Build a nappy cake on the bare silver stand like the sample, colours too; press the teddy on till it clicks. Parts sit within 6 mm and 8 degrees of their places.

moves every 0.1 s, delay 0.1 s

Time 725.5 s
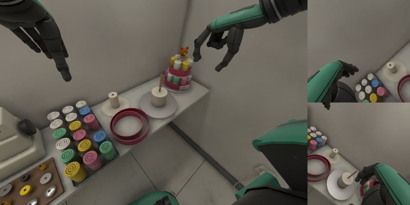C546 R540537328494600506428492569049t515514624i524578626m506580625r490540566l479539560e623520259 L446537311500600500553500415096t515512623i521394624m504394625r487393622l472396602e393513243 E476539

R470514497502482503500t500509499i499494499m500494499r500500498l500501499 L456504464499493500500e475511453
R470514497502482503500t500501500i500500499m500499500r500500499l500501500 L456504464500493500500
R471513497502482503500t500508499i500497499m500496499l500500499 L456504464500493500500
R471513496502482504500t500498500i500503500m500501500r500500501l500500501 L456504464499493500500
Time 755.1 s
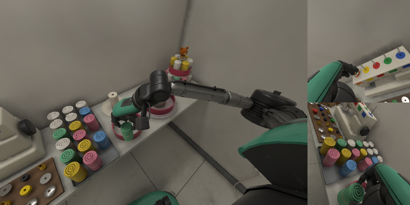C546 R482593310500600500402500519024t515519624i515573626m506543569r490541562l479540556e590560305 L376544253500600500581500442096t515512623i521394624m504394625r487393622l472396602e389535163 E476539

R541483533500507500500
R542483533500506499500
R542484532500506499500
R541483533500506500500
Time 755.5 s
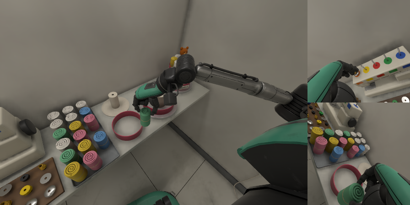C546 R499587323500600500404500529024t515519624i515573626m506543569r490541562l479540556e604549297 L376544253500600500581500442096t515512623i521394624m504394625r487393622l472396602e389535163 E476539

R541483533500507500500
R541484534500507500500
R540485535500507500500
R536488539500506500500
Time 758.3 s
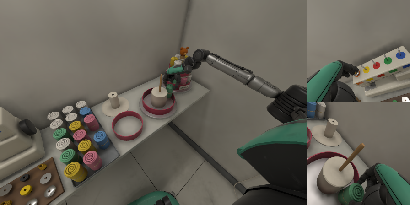C546 R530601378499600499415500553023t515520624i515573625m506543569r490541562l479540556e600553300 L376544253500600500581500442096t515512623i521394624m504394625r487393622l472396602e389535163 E476539

R499508499
hold
hold
L500500500
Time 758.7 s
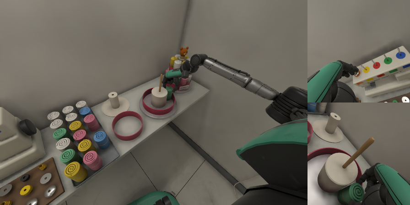C546 R529605378502600501415501553023t515520624i515573625m506543569r490541562l479540556e600553300 L376544253500600500581500442096t515512623i521394624m504394625r487393622l472396602e389535163 E476539

Rt500502500
R500501500t500501500i500499500
R500502500t500499500i500501500
Rt500499500i500502500
Rt500498500i500502500
R500498500t500497500i500502500
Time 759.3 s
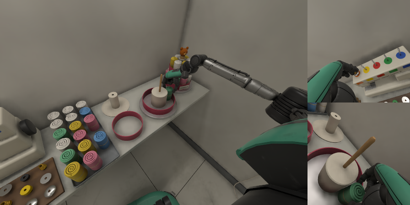C546 R529606378502600501415501553025t515519625i515575625m506543569r490541562l479540556e600554300 L375544253500600500581500442096t515512623i521394624m504394625r487393622l472396602e389535163 E476539

R500494500t500494500i500506500m500500501r500500501l500500501
R500483500t500494500m500500503r500500502
R496474498t500498500i500502500m500500504l500499502
R481470492502498498500t500497500i500503500r500500502l501499502
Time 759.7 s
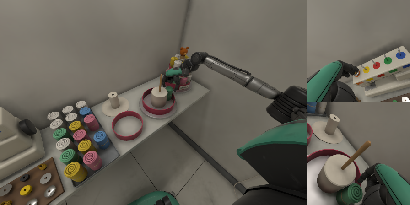C546 R529601378502600501415501553033t515514625i515580625m506543571r490541563l478540557e600553300 L375544253500600500581500442096t515512623i521394624m504394625r487393622l472396602e389535163 E476539

R465471485504495497500m500500502r500500502l501499502e491494510
R454474481505493497500r500500502
R452477480506493497500m500500501l500500501
R449482479506493497500
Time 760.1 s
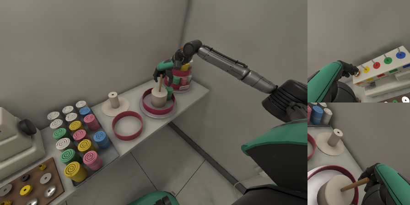C546 R515590373505600507412501547036t515512625i515582625m506543574r490540565l479539559e597551303 L376544253500600500581500442096t515512623i521394624m504394625r487393622l472396602e389535163 E476539

R448486478506493497500
R447493478506492497500
R447499478507492498500
R447504478507493498500
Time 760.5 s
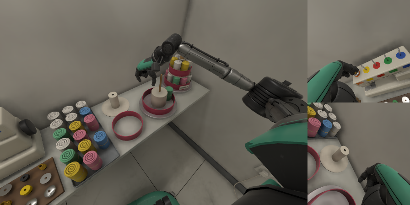C546 R494585365508598516407502538036t515512625i515582625m506543574r490540566l479539559e587553309 L375544253500600500581500442096t515512623i521394624m504394625r487393622l472396602e389535163 E476539

R448507478507493498500e466506512
R448508478507492498500
R448508479507492499500
R447509478506493499500
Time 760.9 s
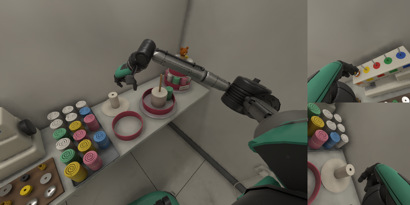C546 R472588356509596527404501528036t515512625i515582625m506543574r490540566l479539559e573556314 L375544253500600500581500442096t515512623i521394624m504394625r487393622l472396602e389535163 E476539

R447508479507493499500
R447508479507492499500
R448509479507492499500
R448509478507493499500e457501498
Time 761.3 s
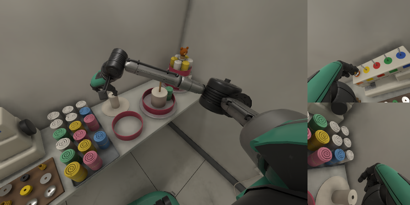C546 R450591348508593536402501517036t515512625i515582625m506543574r490540566l479539559e555559316 L376544253500600500581500442096t515512623i521394624m504394625r487393622l472396602e389535163 E476539

R448509478507493500500e457499496
R448508479508492500500
R448509479507492500500
R448508479507492501500
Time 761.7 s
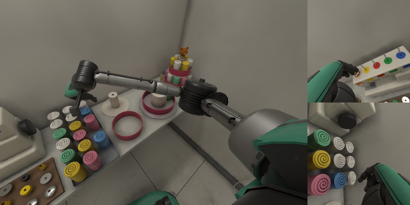C546 R429595339505589546400501507036t515512625i515582625m506543574r490540566l479539559e537559314 L375544253500600500581500442096t515512623i521394624m504394625r487393622l472396602e389535163 E476539

R448509479507493501500
R448509479507493501500e457495481
R451508479507493501500e458486482
R460506483506494501500e467482485
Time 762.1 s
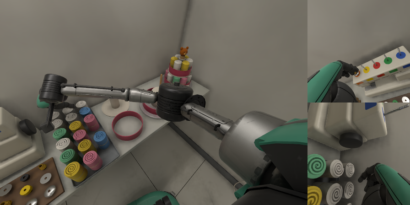C546 R407598331499584554400501497036t515512625i515582625m506543574r490540566l479539559e518559308 L376544253500600500581500442096t515512623i521394624m504394625r487393622l472396602e389535163 E476539

R472504489504495501500e476484489
R486503495e488491494
hold
R500499501500500501500
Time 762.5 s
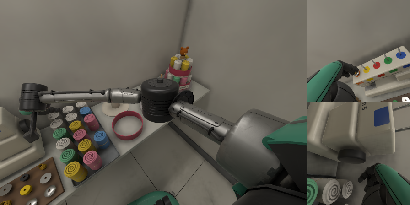C546 R397600327496581559400501491036t515512625i515582625m506543574r490540566l479539559e508552303 L376544253500600500581500442096t515512623i521394624m504394625r487393622l472396602e390535163 E476539

hold
hold
R498508500t500502500i500497500
R496515501t500504500i500496500m500500499r500500499
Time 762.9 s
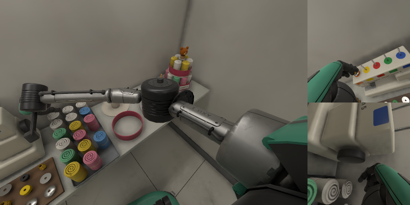C546 R397600327495581559400500491036t515512625i515582625m506543574r490540566l479539559e508552303 L376544253500600500581500442096t515512623i521394624m504394625r487393622l472396602e389535163 E476539

R496519501t500502500i500498500m500500501r500500501
R498516501t500504500i500497500m500500499r500500499
R500511500t500501500m500500501r500500501
R501507500t500504500i500495500
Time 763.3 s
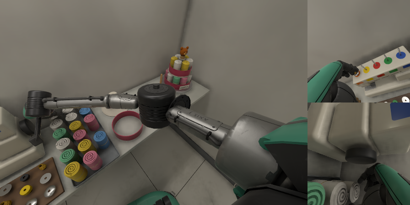C546 R396607327495581559400500491031t515515625i515579625m506543574r490540566l479539559e506555300 L376544253500600500581500442096t515512623i521394624m504394625r487393622l472396602e390535163 E476539

Rt500504500i500495500
Rt500505500i500495500
Rt500504500i500496500
Rt500502500i500497500m500500499r500500499
Rt500503499m500500497r500500498l500500498
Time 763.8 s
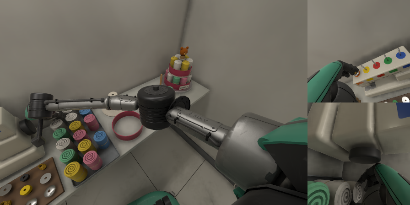C546 R396608327495581559400500491025t515518625i515574625m506543574r490540566l479539559e506556300 L376544253500600500581500442096t515512623i521394624m504394625r487393622l472396602e390535163 E476539

Rt500505499i500495499r500500497
R500497500m500500497r500500497l501500497
R500486500m500500498
R500472499
R501458499e502479509
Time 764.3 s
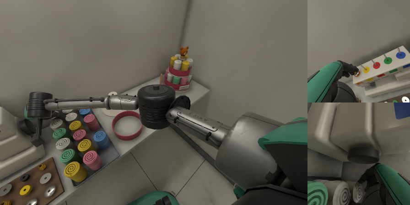C546 R396606327495581559400500491024t515519624i515573625m506543571r490540563l479539557e506555300 L376544253500600500581500442096t515512623i521394624m504394625r487393622l472396602e390535163 E476539

R501448499e502467511
R502443500m500500499r500501499l500501499e502466510
R505445501500499500500e505475509
R521458503500497500500
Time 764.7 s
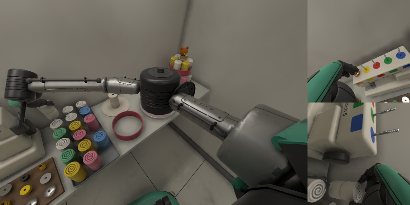C546 R396587327495581559400500491023t515519624i515573625m506543570r490540562l479539556e507544304 L376544253500600500581500442096t515512623i521394624m504394625r487393622l472396602e389535163 E476539

R539473507500495500500
R553488510500493500500
R557496511499492500500
R558500511499492499500
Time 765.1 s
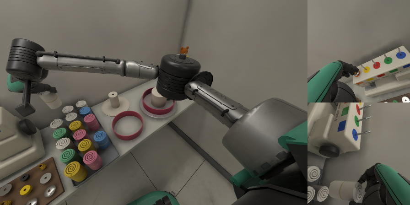C546 R409574329491580559401499485023t515520624i515573625m506543569r490541562l479540555e521541313 L376544253500600500581500442096t515512623i521394624m504394625r487393622l472396602e390535163 E476539

R557501511500493499500e561502515
R557502510500493499500
R558501510499492499500
R558501510499492499500
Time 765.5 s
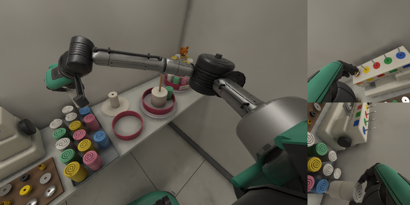C546 R432574334485580557403500474023t515520624i515573625m506543569r490541562l479540555e546543320 L376544253500600500581500442096t515512623i521394624m504394625r487393622l472396602e390535163 E476539

R558501511499492500500
R557502511500492500500e559498489
R557502512500492500500e557496485
R556503514499492499500e554497481
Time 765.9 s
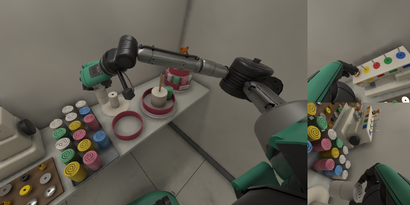C546 R454574338478580555407500464023t515520624i515573625m506543569r490541562l479540555e570544318 L376544253500600500581500442096t515512623i521394624m504394625r487393622l472396602e389535163 E476539

R556504516499492499500e550498478
R555504518499492500500e545496476
R554506519500492500500
R554506521500491500500
